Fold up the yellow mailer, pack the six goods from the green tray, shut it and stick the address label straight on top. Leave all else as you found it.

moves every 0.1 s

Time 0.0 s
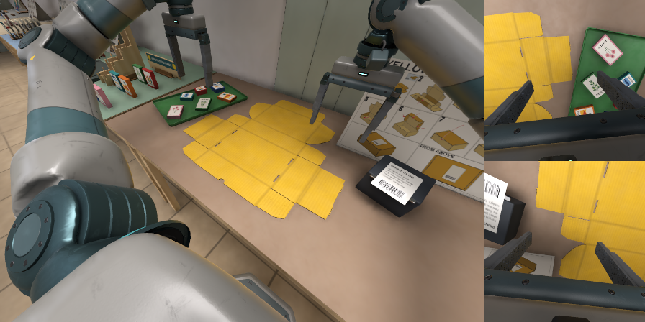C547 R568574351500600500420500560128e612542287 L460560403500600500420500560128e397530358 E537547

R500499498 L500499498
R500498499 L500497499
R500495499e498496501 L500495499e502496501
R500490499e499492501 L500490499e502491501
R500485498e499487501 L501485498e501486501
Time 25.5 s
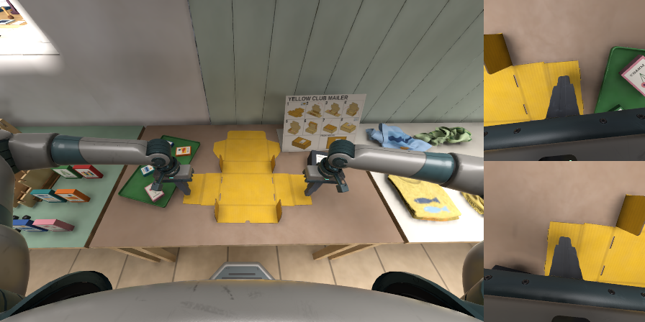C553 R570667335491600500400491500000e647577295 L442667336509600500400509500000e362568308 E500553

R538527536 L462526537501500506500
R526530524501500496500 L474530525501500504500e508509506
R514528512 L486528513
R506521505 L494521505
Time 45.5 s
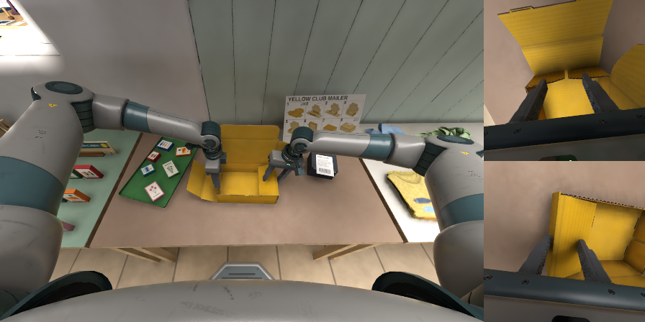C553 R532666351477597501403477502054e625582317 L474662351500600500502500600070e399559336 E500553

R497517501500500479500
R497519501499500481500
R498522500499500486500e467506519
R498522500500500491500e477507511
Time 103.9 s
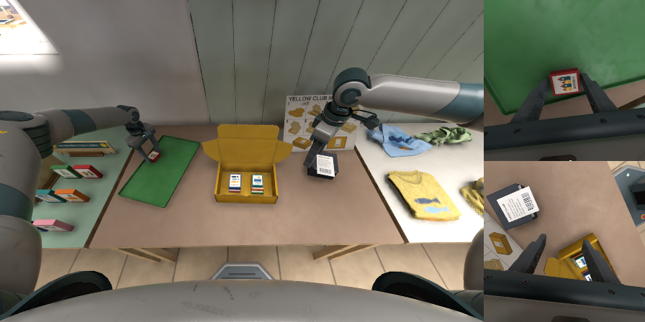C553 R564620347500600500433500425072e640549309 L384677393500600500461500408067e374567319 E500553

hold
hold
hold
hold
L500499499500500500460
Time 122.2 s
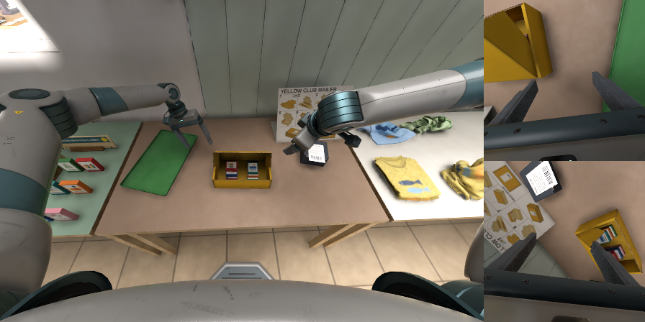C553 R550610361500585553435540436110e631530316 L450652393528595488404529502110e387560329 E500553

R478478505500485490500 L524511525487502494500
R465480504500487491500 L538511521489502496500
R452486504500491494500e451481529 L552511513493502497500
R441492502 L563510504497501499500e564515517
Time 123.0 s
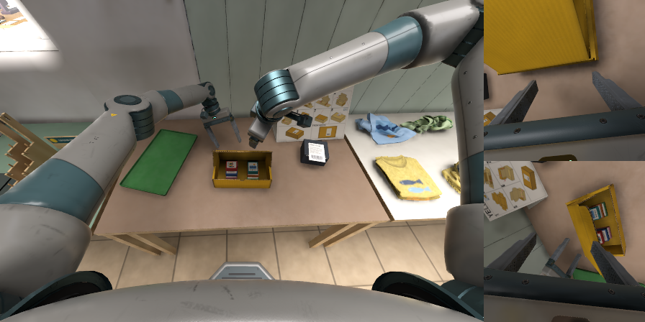C553 R515602363501585553450546427110e597518333 L487659399533591475406534501110e428571341 E500553

R443509500 L557524489
R457517499 L542529486
R475517498 L524523487
hold
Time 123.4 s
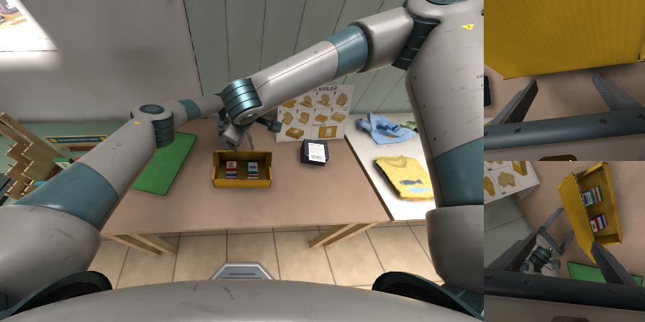C553 R501607363501585553449546427110e580522339 L501668395533591475406534501110e440577340 E500553

hold
L500499497
hold
hold
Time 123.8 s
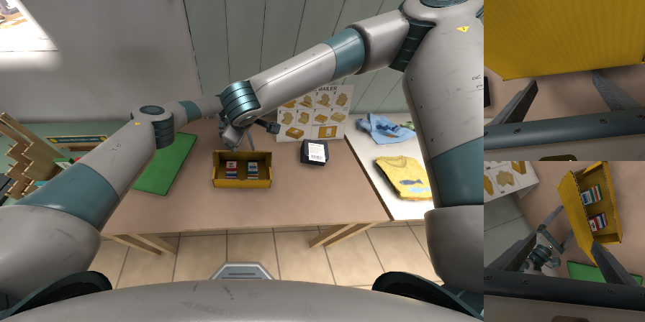C553 R500607363501585553449546427110e579523339 L501668395533591476406534501110e440578340 E500553

R501505500 L499499498
R501509500 L499499497
R501511500
R501510498
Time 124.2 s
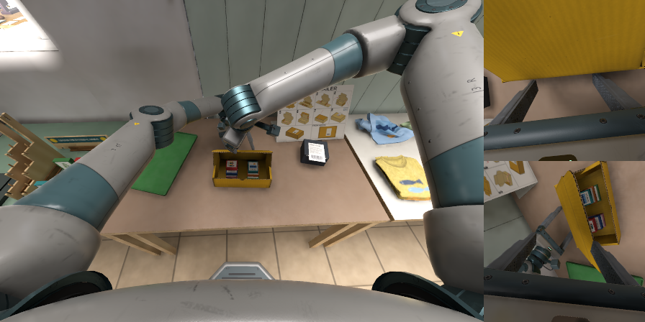C553 R500610363500585553449546427110e579525340 L501668395533591476406534501110e439578340 E500553

R501515491e497510503
R500523484e492513504
R500533481500500499500
R500540483499500499500
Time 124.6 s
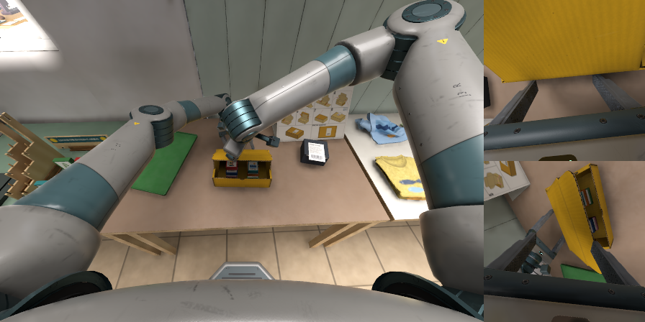C553 R500617358500586551450544426111e577528341 L501668395533591476406534501110e439578341 E500553

R501546489498501500500
R501551495497501500500
R502553503496501499500
R502553509496501499500e497536503
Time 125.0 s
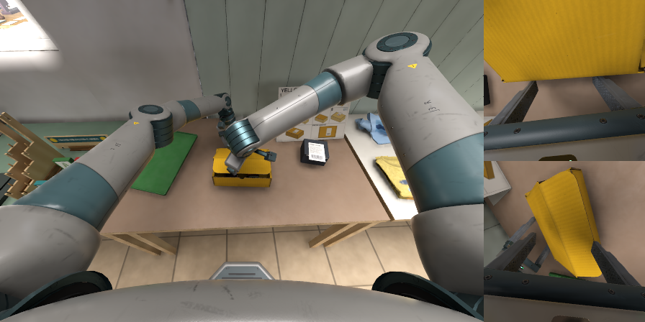C553 R500633355499589545450538423111e577539343 L501668396533591477406534501110e439578340 E500553

R502548515495501499500 Le507500500
R501541516494501500500
R501533519494500500500
R502529518493500500500
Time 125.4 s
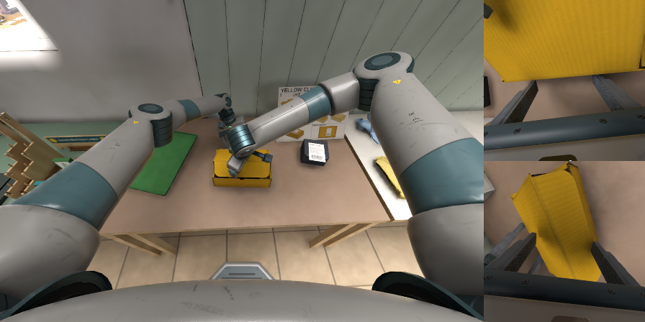C553 R500646359500593538450533420111e577548343 L501668395533591477406534501110e439577340 E500553

R502524514492500499500
R501519507491501499500
R500514502491501500500
R500511499491501500497
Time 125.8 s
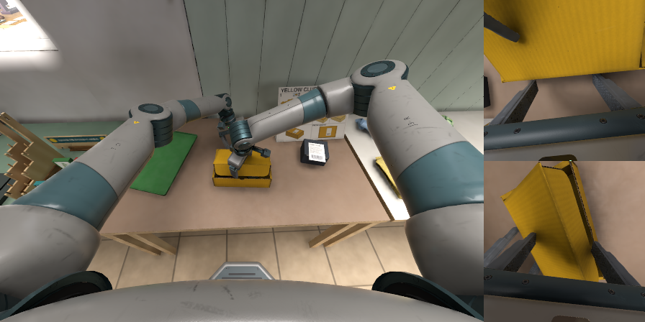C553 R501653362501596527450524417111e577552343 L501668395533591476406534501110e439577340 E500553

R500510496490500500508
R499510495488500501500
R500509494484501502500
R499508494481501502500
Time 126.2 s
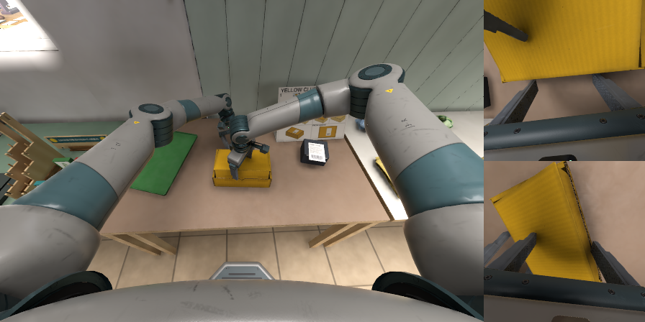C553 R501655361502599516450515415110e577554343 L501668395533591476406534501110e439577341 E500553

R500507493480501502500
R499506493481500502500
R499507493487500502500e496512500
R499509494
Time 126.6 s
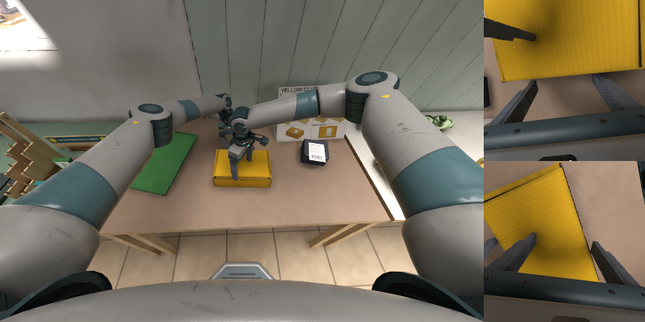C553 R501658359500600495450496414110e576557342 L501668394533591476406534501110e439577340 E500553

R500509496
R500508497
R500506497
R500503497
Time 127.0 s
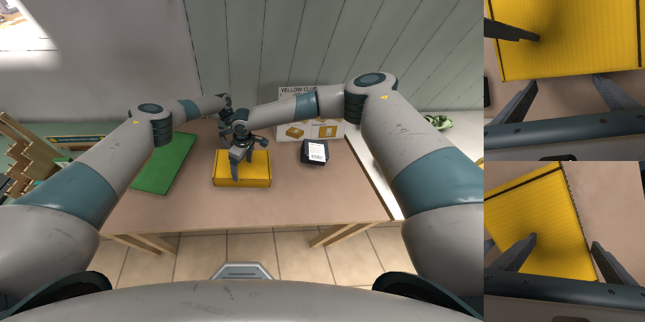C553 R501659360500600495450496414110e576558343 L501668395533591476406534501110e439577340 E500553

R500497497
R500489497
R500477497
R500469499
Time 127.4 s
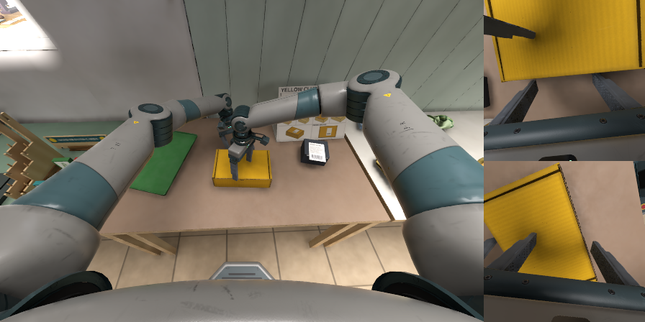C553 R501657359500600494450495414110e577556342 L501668394533591476406534501110e439577340 E500553

R500474499
hold
hold
hold
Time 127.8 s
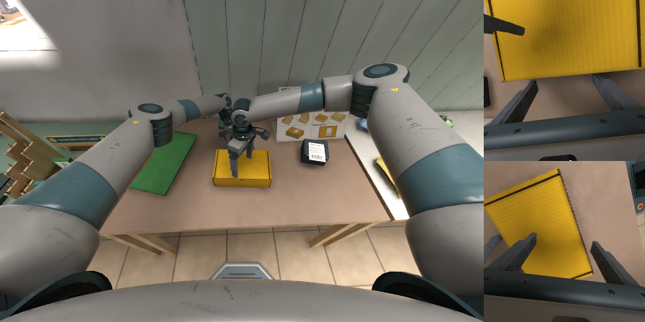C553 R501650359500600494450494414110e578553343 L501668394533591476406534501110e439577340 E500553

R500499499
hold
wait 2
L499498497
hold
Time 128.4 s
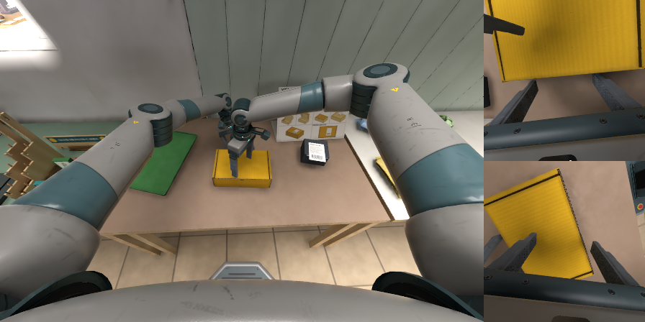C553 R501650359500600494450494414110e578553343 L501668394533591476406534501110e439577340 E500553

hold
hold
R518491501507498498460 L493482508500501500500
R537484504515496496460e527476495 L484466518
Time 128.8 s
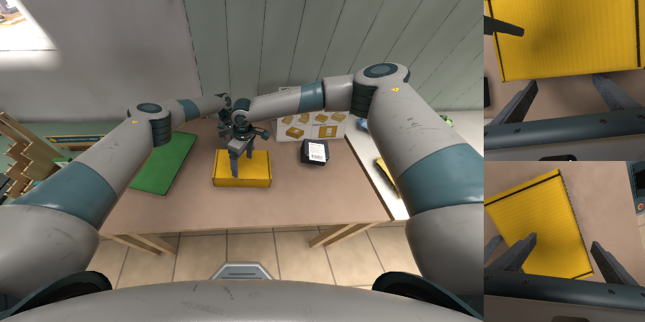C553 R501650359500600494450494414110e579552342 L501668394533591476406534501110e439576340 E500553

R557485507523493494460e540469491 L470453518500501500500
R566491507527491494460 L458453509501501501500
R569497507528491493500 L448460497503500504500
R567499507528491493500 L443467488505499507500
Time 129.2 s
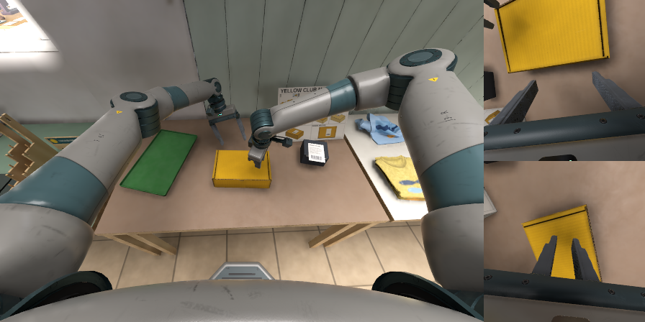C553 R522648362506597524458525412030e594545339 L488653400531592477406533503110e429568342 E500553

R566498507528491493500 L441475479507499510500e430464492
R566497507529491493500 L440482473509498513500e433461487
R567497507529491493500e563532467 L439486467510498515500
R568496507530491493500e573551454 L439488465511498516500
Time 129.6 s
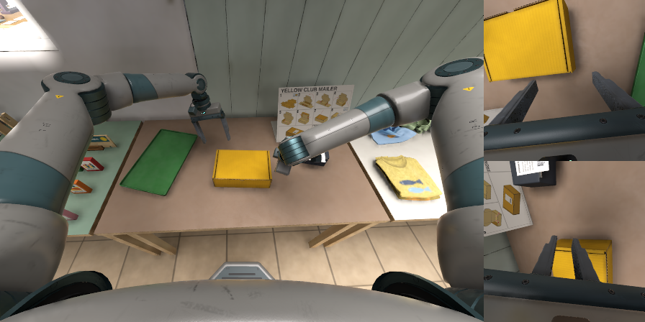C553 R545647365509583555471555422030e612548331 L468646392518597487402519503110e404554337 E500553

R570496507531491493500e580562438 L442489467511498516500
R572494507532491493500e578557426 L449490471510498514500
R572494506532491493500e572548418 L463493479507499510500
R572494505532491492500e562539416 L479497488
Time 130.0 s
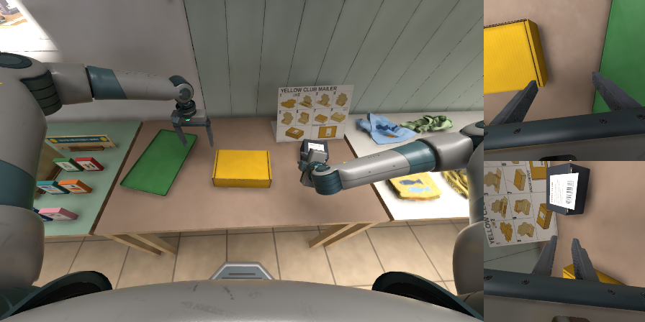C553 R568646368507558581482581444030e639567309 L450643383502600500400502502110e389543331 E500553

R565503501532492491500
R555515497533493491500
R537531496528494492500 L499499499
R520543499521496495500
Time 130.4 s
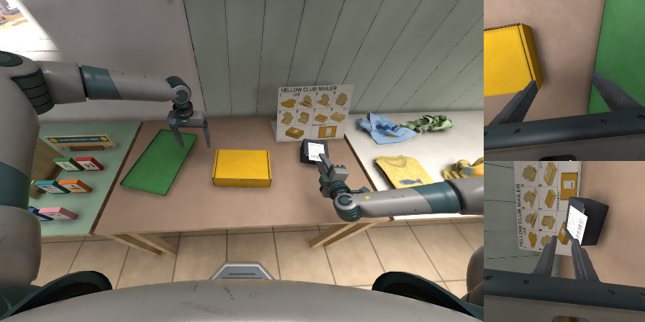C553 R588649369504525597494597475030e649579289 L448642382501600501400500502110e387542330 E500553

R506540502513498497500
R500525502
hold
R500501499
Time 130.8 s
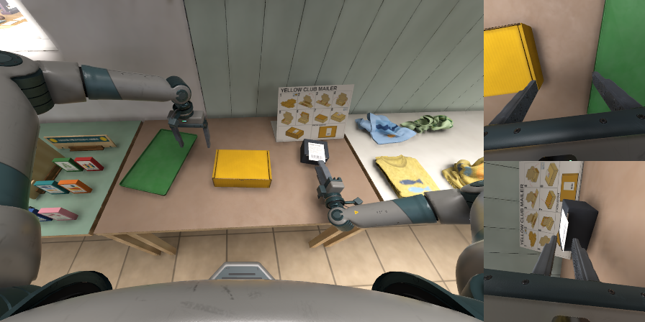C553 R590660369502514599497599487030e645589289 L448642382501600500400501502110e388542330 E500553

hold
hold
hold
hold
R499499500 L499500500
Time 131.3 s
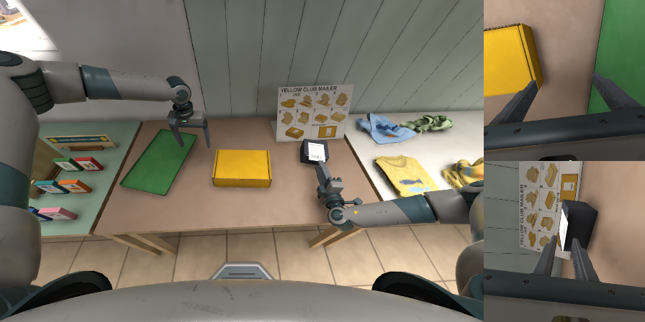C553 R590660369503514599497599486030e645589290 L448642382501600500400501502110e388542330 E500553

R499498500 L499500500500500501500
L499500500
hold
hold
R499499501
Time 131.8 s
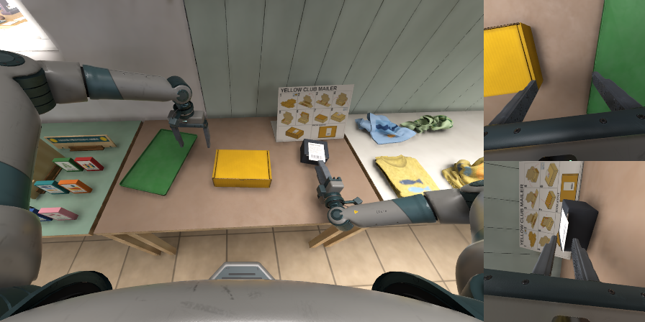C553 R590660370503514599497599486030e645589290 L448643382500600500400500502110e388542330 E500553

R500501510
R500502520
R500503526
R499502524
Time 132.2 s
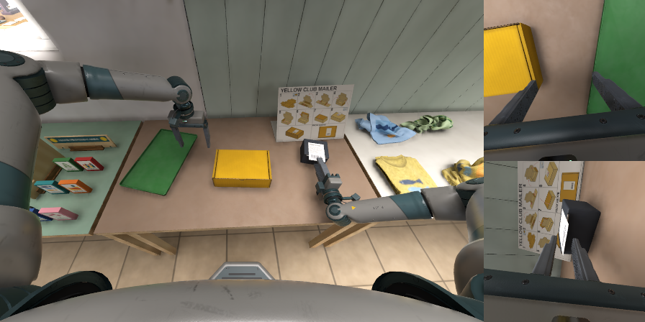C553 R590660374503514599497599486030e644589292 L448642382500600500400500502110e388542331 E500553

R500501516
hold
hold
hold
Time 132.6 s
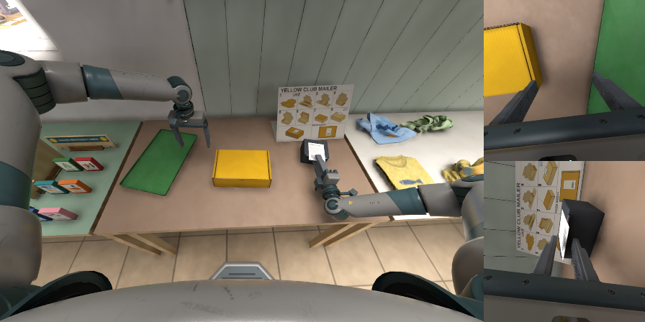C553 R590661379503514599497599486030e643589293 L448643382500600500400500502110e388542330 E500553

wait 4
R499499498
hold
hold
hold
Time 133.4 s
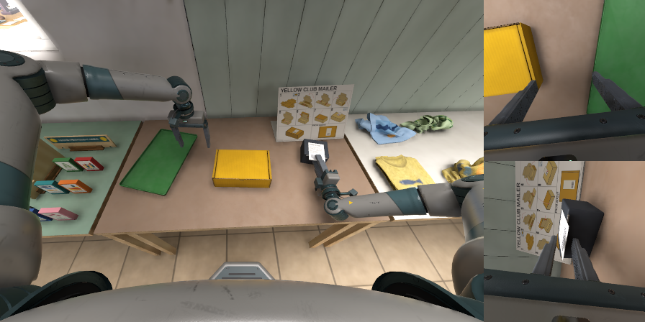C553 R590661379503514599497599486030e643589293 L448643382500600500400500502110e388542330 E500553

R499499499500500500470 L500499499500500500460
L500499499500500500460
L500499499500500500460
R500500499 L499499499500500500460
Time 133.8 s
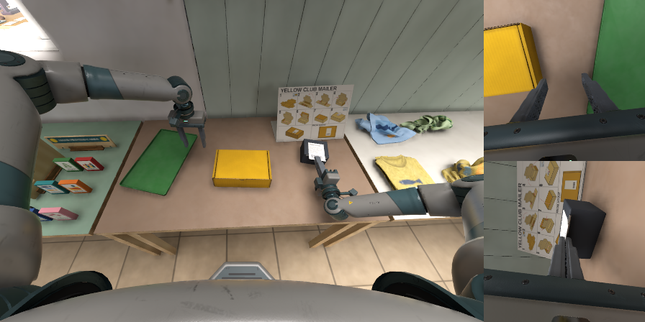C553 R590660379503513599497599487000e643589293 L448642382500600500400500502054e389542331 E500553

L499500500500500500460
L500500500500500500460
R500502499499500500500 L500499499
hold
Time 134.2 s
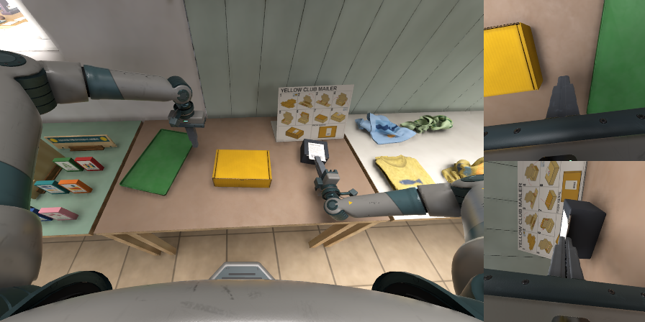C553 R590660379503512599497599488000e643589293 L448643382500600500400500502000e389542331 E500553

hold
hold
R500499497
R499481491
R497461484e517476490
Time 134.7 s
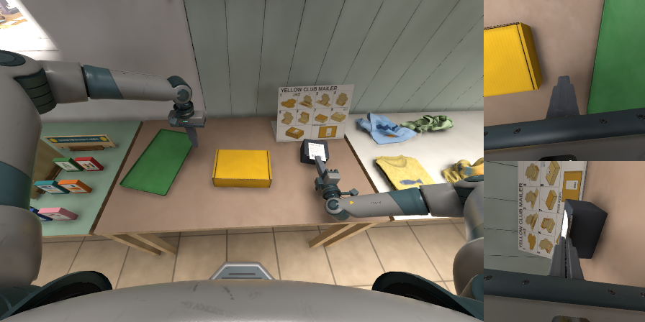C553 R590658378503513599497599487000e643589292 L448643382499600500400499502000e388542330 E500553

R488447480e517473491
R476448483500498500500e509478499
R458465487500497500500e494496512
R443483490501496500500e479513524 L502501500
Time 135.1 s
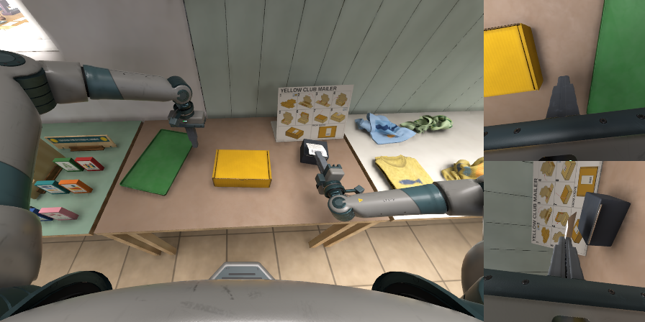C553 R583644373501514599497599486000e647582291 L448642382499600500400499502000e388542331 E500553

R433496491501496500500e468525531 L517502500
R430501490501496500500e461529534 L534502499
R430501488501496500500e458530533 L548502497
R431501487500496500500e455530531 L553502497
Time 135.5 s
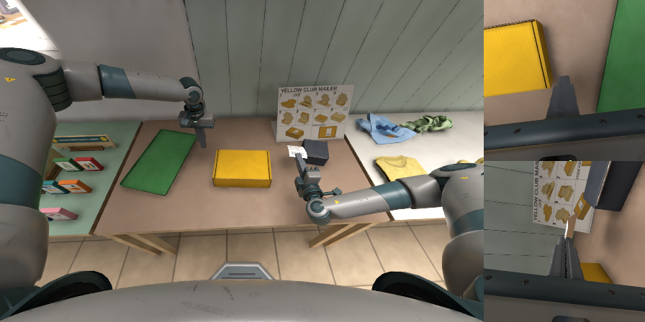C553 R558643369496513599498599486000e636590301 L459644382499600500400499502000e395543334 E500553

R431501488500495500500e452529529 L554502497
R429502488500495500500e450529527 L553502497
R429502489500495500500e448529524 L553503497
R429502489500496500500e445528522 L553503497
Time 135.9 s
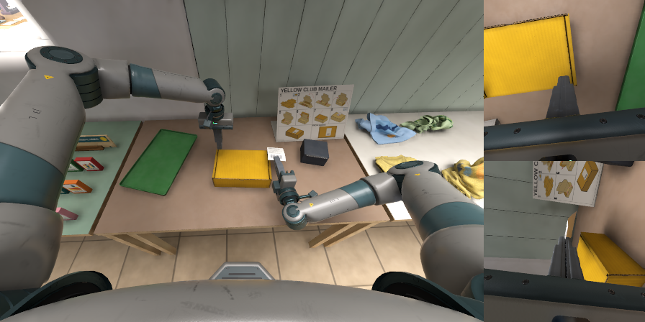C553 R534644366491514599499599486000e619600311 L478645381499600500400499502000e409544339 E500553

R430501488500496500500e444526520 L553502498
R431503488500496500500e443524517 L554502497
R437511488500496500500e446524511 L553503497
R446521489500496500500e452524505 L550504498
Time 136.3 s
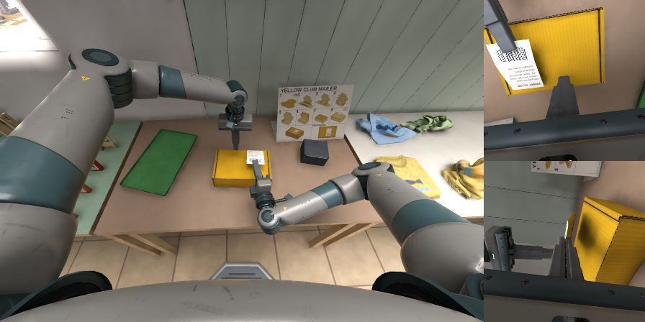C553 R512647362487514598499599486000e600610316 L496646381499600500400499502000e425546343 E500553

R464530492e467522498 L540509498501500499500
R482534494e481519493 L529513498
R494525497e492511493 L516512498
Re497505496
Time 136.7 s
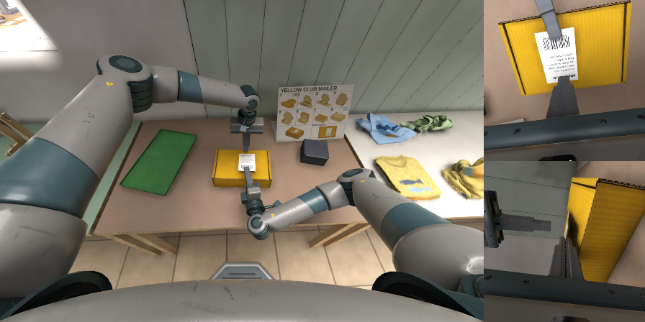C553 R505657360485513598500599486000e591616315 L505650381500600500400500502000e435550344 E500553

R500504498
hold
hold
hold
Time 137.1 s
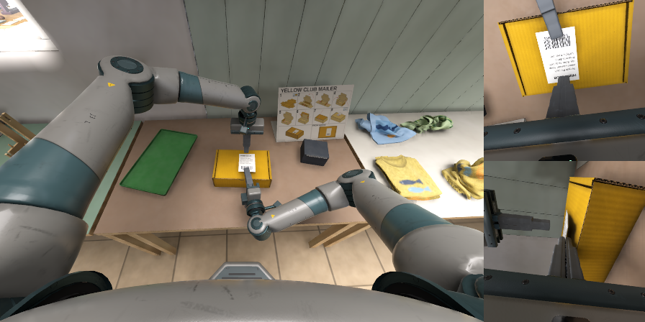C553 R505657360485514598500599486000e591617314 L506650381500600500400500502000e435550344 E500553

L500506499
L500514499
L500520498
L500520499
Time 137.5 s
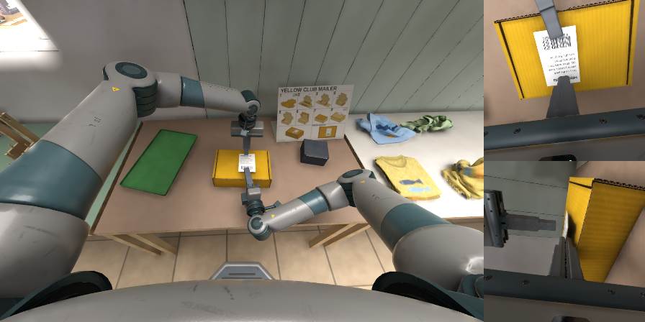C553 R505657360485514598500599486000e591617314 L506655381500600500400500502000e436553344 E500553

L500517499
L500514499
L499512499
L499510499
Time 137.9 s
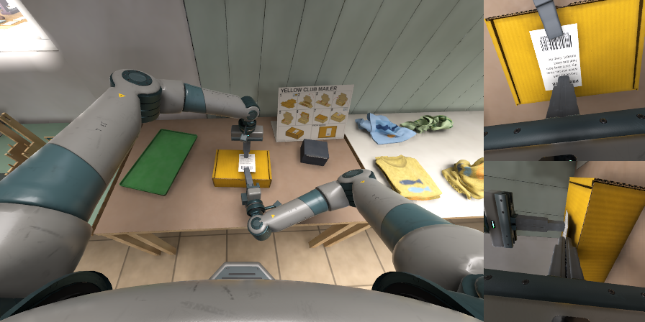C553 R505657360485514598500599486000e591617314 L506660381500600500400500502000e437557344 E500553

hold
hold
hold
R499497499500500500516
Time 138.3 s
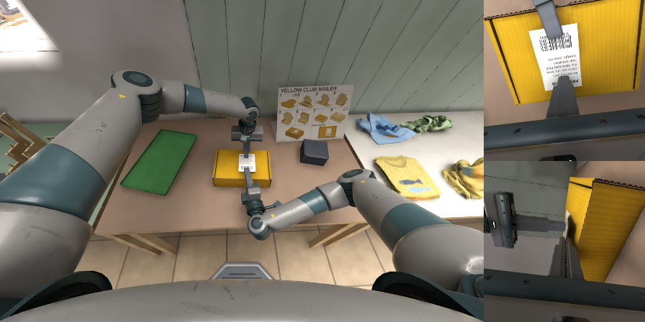C553 R505657361485514598500599486000e591617315 L506660381500600501400500502000e437558344 E500553

R499495499
R499497498
R500497495
R502495484e507511488
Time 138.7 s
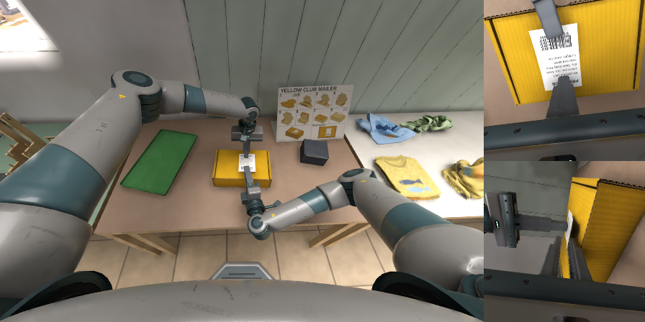C553 R505656360485514598500599486016e592616315 L506660381500600501400500502000e437558344 E500553

R504494471e510518479 L500503498
R506493460e514526468 L500496496
R507492455e515529461 L500489491
R507491457e515528460 L499488477e493487501
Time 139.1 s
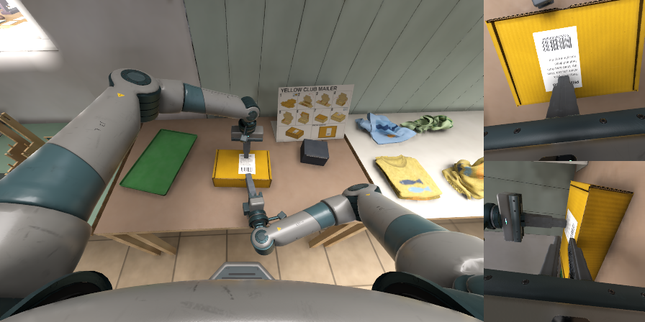C553 R507654349485515598500599485016e596624305 L506660380500600500400500502000e436557344 E500553

R505489464e512523464 L499492467e491487500
R503491477e508515476 L498505470
R501495489 L498514482
L499513493
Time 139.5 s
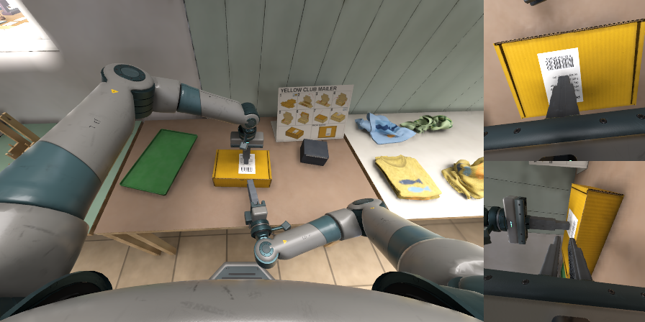C553 R508651340485514598500599486016e599630297 L505660372500600501400500502000e434554344 E500553

R499499499501500500500 L500508498
hold
hold
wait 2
L500504499
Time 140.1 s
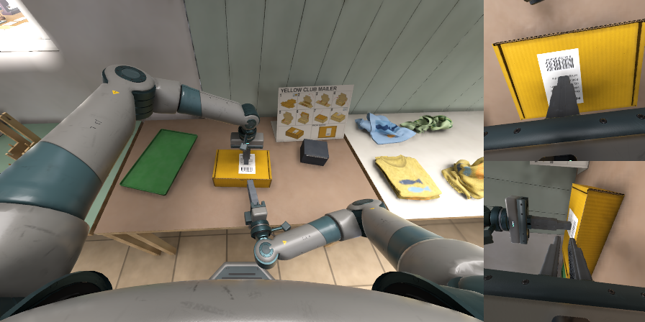C553 R508651340485513598500599486016e599630296 L505660372500600501400500502000e434555344 E500553

L500503499
L500495497
L500488492
L500487478
L499492466
